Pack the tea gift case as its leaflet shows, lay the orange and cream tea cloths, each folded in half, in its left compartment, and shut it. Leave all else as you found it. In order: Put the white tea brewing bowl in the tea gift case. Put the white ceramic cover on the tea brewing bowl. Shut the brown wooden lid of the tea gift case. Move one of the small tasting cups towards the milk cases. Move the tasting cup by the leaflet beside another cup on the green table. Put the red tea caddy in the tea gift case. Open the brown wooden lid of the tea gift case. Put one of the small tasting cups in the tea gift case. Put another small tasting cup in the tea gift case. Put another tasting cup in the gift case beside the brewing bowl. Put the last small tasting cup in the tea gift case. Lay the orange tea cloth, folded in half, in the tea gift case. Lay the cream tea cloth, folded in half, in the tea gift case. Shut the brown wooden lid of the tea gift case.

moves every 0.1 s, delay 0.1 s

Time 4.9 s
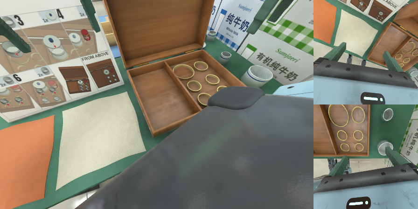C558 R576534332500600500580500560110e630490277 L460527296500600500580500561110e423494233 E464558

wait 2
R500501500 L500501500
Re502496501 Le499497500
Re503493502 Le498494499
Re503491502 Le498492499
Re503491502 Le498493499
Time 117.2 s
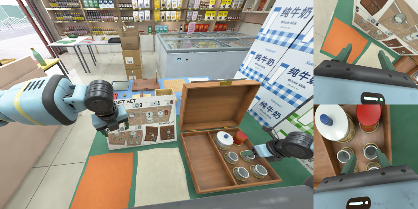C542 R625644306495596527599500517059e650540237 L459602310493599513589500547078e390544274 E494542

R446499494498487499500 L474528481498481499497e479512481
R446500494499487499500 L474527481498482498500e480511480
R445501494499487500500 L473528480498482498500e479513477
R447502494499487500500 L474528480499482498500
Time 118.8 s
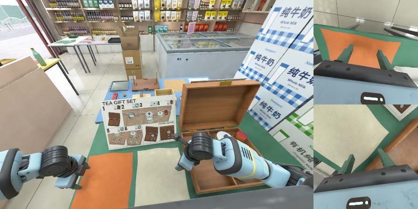C542 R529644294483598510550500586071e611605266 L416653277500600500494500600070e364563232 E494542

R448503492499487498500
R448503491499487498500e449506521
R448503490499486497500 Le500497502
R449504490499487497500
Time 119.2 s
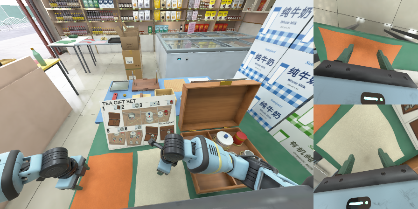C542 R506645290486599505531500595071e588610275 L416654277500600500491500600070e364564232 E494542

R449504490499487497500
R449506490499487496500
R449508490499487496500 L500500499
R452510490500487495500
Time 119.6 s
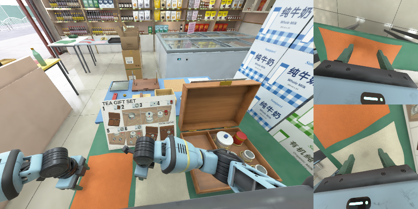C542 R483647285491600501510500599071e564609280 L416654277500600500491500600070e364563233 E494542

R463513492500488495500
R475515495500490495500
R489510498500495497500
hold
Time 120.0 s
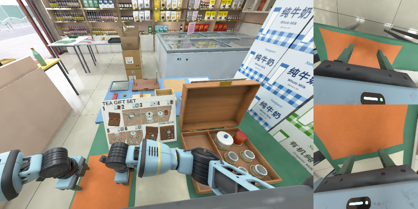C542 R468652282499600500494500600071e545606279 L416654276500600500491500600070e364563233 E494542

hold
R499506496 L498505496500499500500
R497511492500499500500 L495510492
R498512494 L496512493
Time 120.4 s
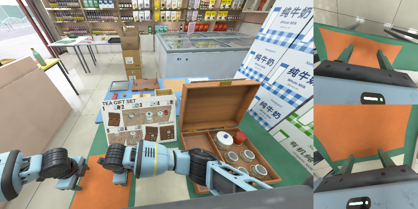C542 R465655281500600500491500600071e543606278 L416654276500600500491500600070e364563232 E494542

R500511498 L499510498
R501509500 L501509500
R500506500 L500506500
R500503500 L499503500
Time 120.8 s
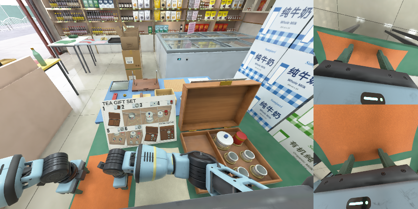C542 R465659279500600500490500600071e543607277 L415659274500600500490500600070e364565232 E494542

hold
hold
L499502500
R500502500500500500494 L499502500500500500494
hold
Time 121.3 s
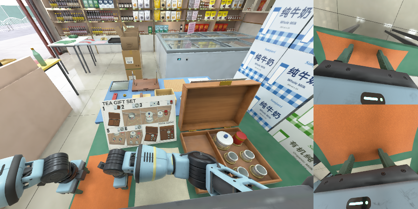C542 R465660279500600500490500600071e543607277 L415659274500600500490500600070e364565232 E494542

R500501500500500500494 L499501500500500500494
hold
R500502501500501500494 L500502500500500500494
hold
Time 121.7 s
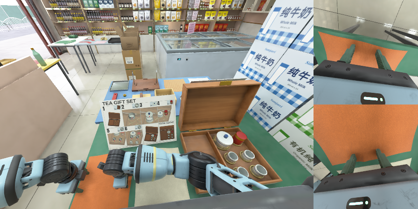C542 R465660279500600500490500599060e543607277 L415659274500600500490500600061e364565232 E494542

R500501500500500500494 L500501500500500500494
hold
R500502501500500500494 L499502501500500500494
hold
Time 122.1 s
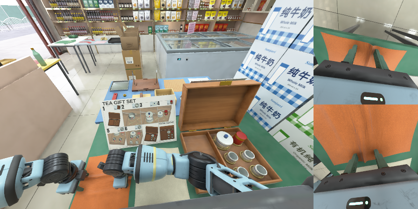C542 R465660279500600500490500600048e543607277 L415659274500600500491500600050e364565232 E494542

R500501501500500500494 L499501500500500500494
hold
R500502500500500500494 L500502500500500500494
hold
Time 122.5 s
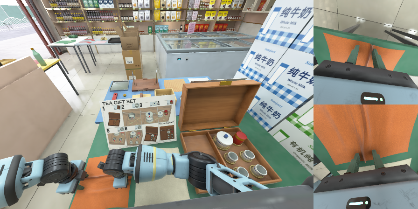C542 R465660279500600500490500600037e543607277 L415659274500600500491500600039e364565232 E494542

R501501500500500500494 L499501500500500500494
hold
R500502501500500500494 L500502501500500500494
hold
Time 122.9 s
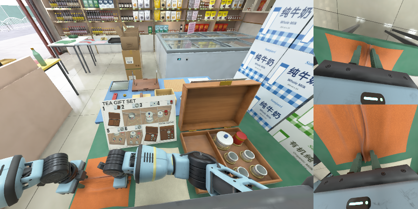C542 R465660279500600500490500600026e543607277 L415659274500600500491500600028e364565232 E494542

R500502501500500500494 L499501500500500500494
hold
R501502500500500500495 L500502500500500500494
hold
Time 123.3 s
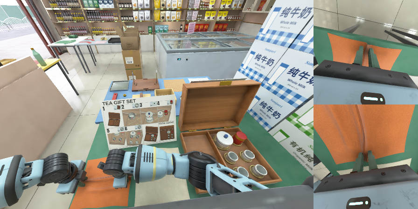C542 R465660279500600500490500599015e543607277 L415659274500600500491500600016e364565232 E494542

R501502500500500500497 L499501500500500500497
hold
R500502500500501499497 L500502500500499500497
hold
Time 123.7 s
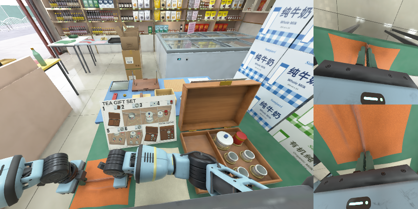C542 R465660279499600500490500599004e543607277 L415659274500600500491500600007e364565231 E494542

R501502500499500500500
R501502500499500500504
R500502500500500500500
hold
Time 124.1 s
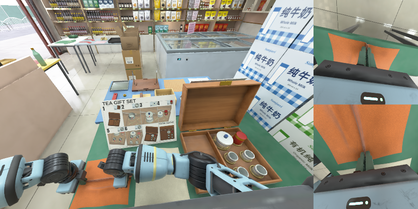C542 R465660279500600500491500600004e543607277 L415659274500600500490500600003e364565232 E494542

hold
hold
hold
R500488500 L500488499
R500473500 L500473500
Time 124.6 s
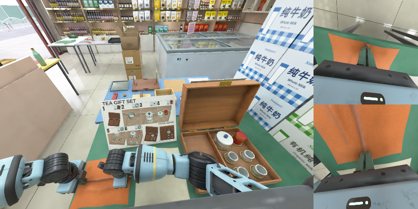C542 R465659279500600500490500600004e543607276 L415659274500600500490500600003e364565232 E494542

R500464500 L501464501
R500464499e496484515 L501464499
R499465500e497475522 L501465500499501500500
R500468500e497472523 L501468501
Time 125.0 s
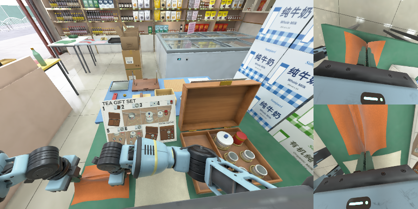C542 R465644279500600500491500600004e542603281 L415643274500600500490500600003e362560227 E494542

R500470500e498473519 L500471500
R500472500e498475517 L500472500
R500469499e497471517 L500469500
R500467499e497466518 L500467500
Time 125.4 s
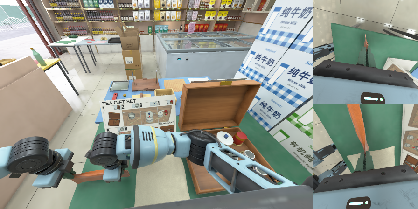C542 R465630279500600500491500600004e541591290 L415630274500600500491500600003e361555224 E494542

R500466500e497462517 L500466501
R500470500e498464515 L500470500
R500482500e499478508 L501483500
L501495500
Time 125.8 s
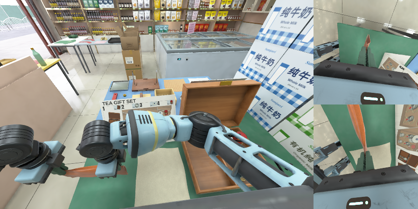C542 R465617279500600501491499600004e540575297 L415616274499600500491500600003e360551222 E494542

hold
hold
hold
hold
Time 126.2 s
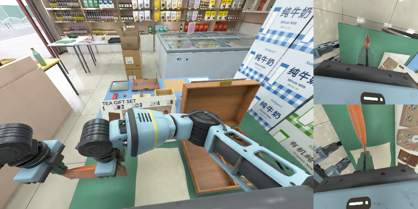C542 R465616279500600500491500600004e540574297 L415616274499600500491500600003e360551222 E494542

B500499499
B499495498
L500500500 B498489496
B498484493
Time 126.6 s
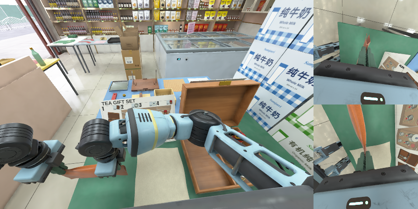C542 R465617279500600500491500600004e540574297 L415616274500600500491500600003e360551222 E494542

B497479490
B496475489
B496471487
B495469486
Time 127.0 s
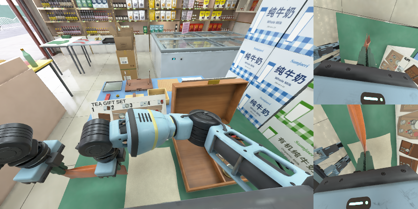C542 R465616279500600500491500600004e538574298 L415616274500600499491500600003e359551221 E494542

B495467485
B494465484
B494464484
B495465484
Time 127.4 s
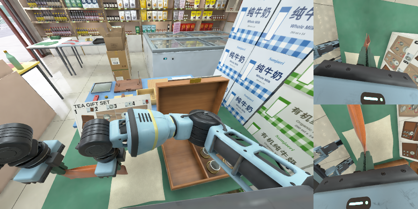C542 R465616279500600500491500600004e537574298 L415616274499600499491500600003e358551221 E494542

B495465484
B495467485
B495471487
L499500500501500499500 B496474489
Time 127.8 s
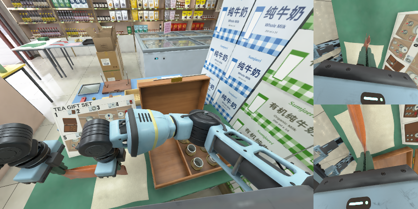C542 R465616279500600500491500600004e540574297 L415616274499600499491500600003e360551222 E494542

B497478490
B497482492
B498487494
B499493497
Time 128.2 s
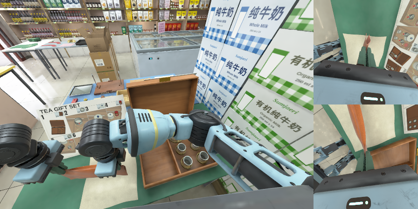C542 R465616279499600500490500600004e540574297 L415616274500600500491500600003e360551221 E494542

hold
hold
hold
hold
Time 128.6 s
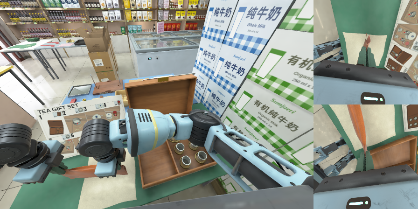C542 R465616279500600500491500600004e540574297 L415616274500600500491500600003e360551221 E494542

hold
hold
hold
hold
R505500498500507500500e504495503 L505500510500507500500
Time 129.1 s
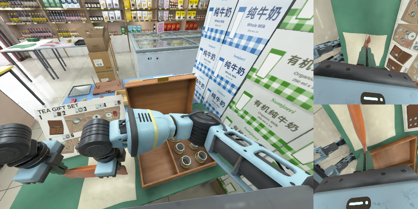C542 R465616279500600500491500600004e540574297 L415616274500600500491500600003e360551221 E494542

R510500496500514500500e509491506 L510500520500513500500
R512500497500516500500e510496505 L514500525500516500500
R512501496499518500500e510501503 L515501527500518500500
R511501495499519499500e509495504 L516501528500519500500
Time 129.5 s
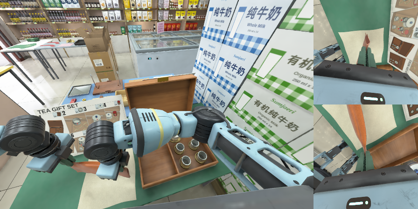C542 R469616277500600500511500599004e543572299 L420616283500600500511500599003e362552230 E494542

R510500495500518499500e508492504 L517500527500518500500
R509500497500518500500e508498502 L519500527500519500500
R508501497499519500500e507504501 L520500526501519500500
R507501497499519500500 L521501526501518500500
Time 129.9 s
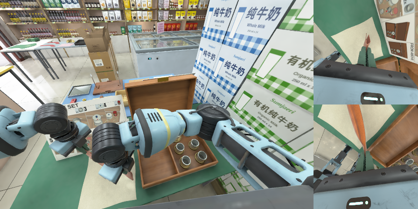C542 R473617276500600500538500593004e547570301 L427616295500600500539500592003e367553245 E494542

R506500497500518500500 L522501525500518500500
R504500498500518500500 L523500524500518500500
R503501499500519499500e502497501 L523500524500518500500
R503500500500519499500e502489504 L524500523500519500500
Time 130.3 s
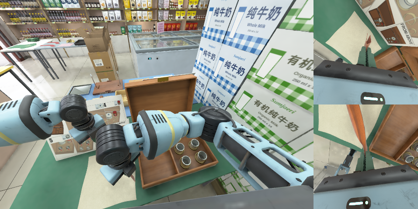C542 R475617275500600500560500580004e549573301 L435616305500600500560500580003e375554258 E494542

R502500500500518500500 L525500522501519500500
R502501501500518500500 L526501521501518500500
R501500502500518500500 L527500521500518500500
R500501503500519500500 L527501520500518500500e526498522
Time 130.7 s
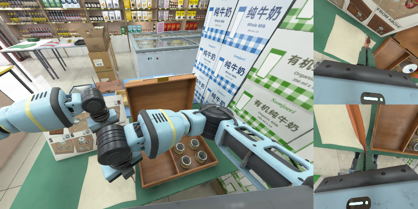C542 R476617275500600500582500558004e549571301 L448616316500600500582500558003e385554269 E494542

R500502505500519500500 L529502519500518500500e527498520
R504507506500517500500 L532507518500518500500e531503520
R510514508500515500500 L536514517501516500500e534508519
R522524509500510500500 L537525514501510500500e535514518
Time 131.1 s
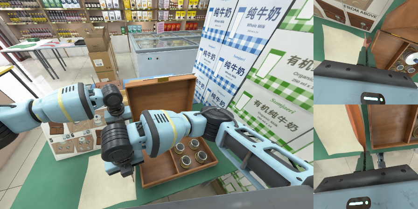C542 R477620278500600500594500534004e551573301 L461619325500600500594500533003e398555279 E494542

R532529510 L537529512e536516515
R539526510 L539526511e539516514
R541520511500500500500 L542520511e542512512
R539521510 L539522510e541513509
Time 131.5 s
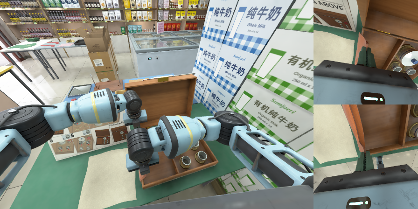C542 R492631282500600500596500528004e565578301 L478630330500600500596500528003e414561286 E494542

R535523509 L535523510
R530526508 L530527508
R526527507 L527527507
R522527506 L522526506
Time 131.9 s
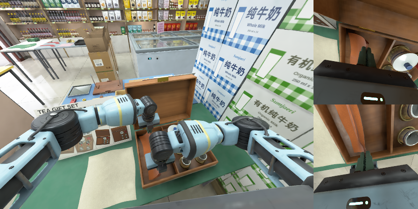C542 R505640286500600500596500528004e582582298 L491640334500600500596500528003e432568289 E494542

R519527505 L519526505
R516524504 L515524504
R513520503500501500513 L513521503500501500513
R508512502 L508512502
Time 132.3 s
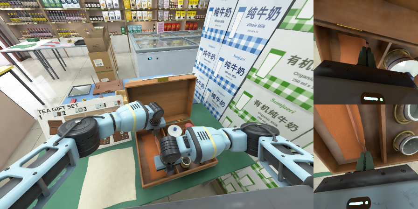C542 R515653289500600500596500528004e591585294 L501652337500600500596500528004e445575288 E494542

R503504501
L499500500
R500500500 L500501500
R505500502 L506501502
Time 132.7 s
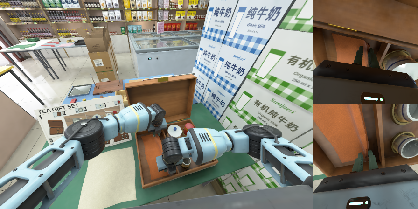C542 R516655289500600500596500527017e593586293 L502654337500600500596500527016e449576287 E494542

R510499503 L511499503
R511496503 L512496502
R510491502 L510491502
R506479502 L506479502
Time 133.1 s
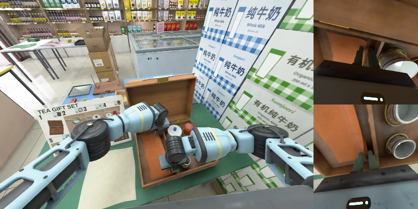C542 R520654290500600500596500527017e596585292 L506653338500600500596500527016e453576286 E494542

R503471501 L503471501e493482507
R501480500 L500479501
R500494499500500500500
R500500500
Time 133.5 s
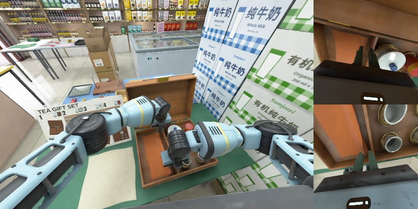C542 R521645291500600500596500527017e599581293 L507644339500600500596500527016e453571288 E494542

hold
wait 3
R499500500
hold
hold
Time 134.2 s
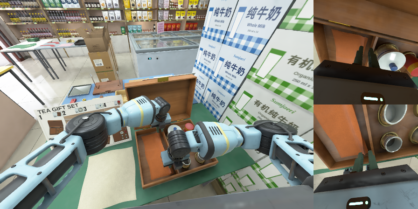C542 R521645291500600500596500527017e599581293 L507644339500600500596500527016e452571288 E494542

hold
L493494495500494500500
L484489489500488500540
L474490484501485500540
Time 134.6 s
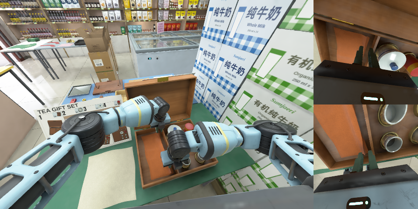C542 R521645291500600500596500527017e598581293 L505643337500600500594500533017e450570289 E494542

L467496478500484500540
L463501475499483500532e450499496
R500499500500499500500 L462503474500482500500e452499493
R497494500500493500500 L462504474500482500500e454501489
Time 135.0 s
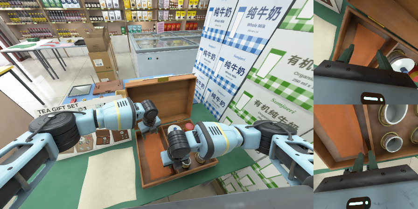C542 R521645291500600500596500527017e599581293 L493641329500600500585500553066e430569288 E494542

R492489500500487500540 L461505473499482500500e456502487
R486491500500483500540 L462506474499482500500e458502485
R481495500500481500540 L463505475499483500500e461502483
R477498500501481500529 L464503476500483500500e462501480
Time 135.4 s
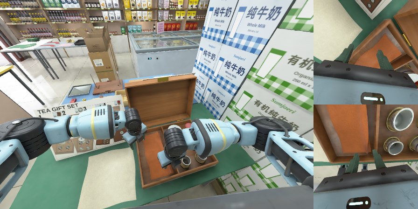C542 R518641291500600500590500543041e595579296 L476643317500600500567500574070e410570282 E494542

R474502500500481500500 L464503475500482500500e463501478
R473503500500481501500 L464504475499482500500e464500476
R473502500501481501500 L463504475499483500500e465499474
R473502500501481500500 L462502475500483500500e465498471
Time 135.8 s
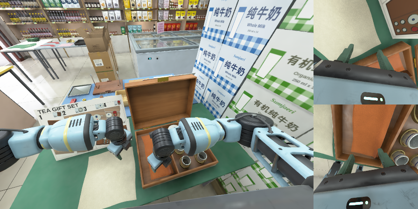C542 R505642290499600500571500570070e584579299 L458645304500600500542500591070e394570273 E494542

R474502500500482500500 L462502474500483500500e466497469
R474501500500481501500 L460503473500483500500
R475500500500481501500 L460503473499483500500
R474500501500482501500 L460503474499483500500
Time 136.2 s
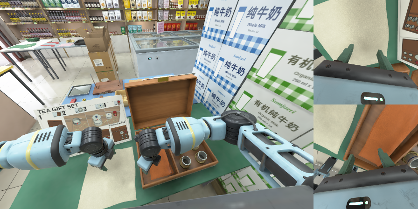C542 R493642290499600500548500588070e572578301 L441645292500600500517500598070e379569258 E494542

R473502501501481500500 L461505474500482500500
R473503500501481500500 L464507476500482500500
R473504500500481500500 L469509479500483500500
R473506500500481500500e472497497 L478512485500485501500e491495480
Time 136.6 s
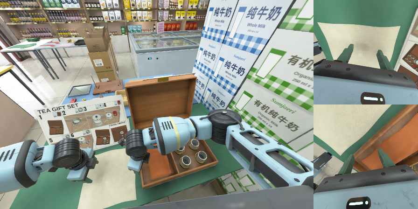C542 R483643290499600501524500597070e561577301 L427647282501600500493500600070e368567240 E494542

R474509500500482500500e473497496 L488514491500488501500
R478512501500481500500 L494509497500493500500
R483515501500482500500 L498504499
R488516500500484500500 L500500500
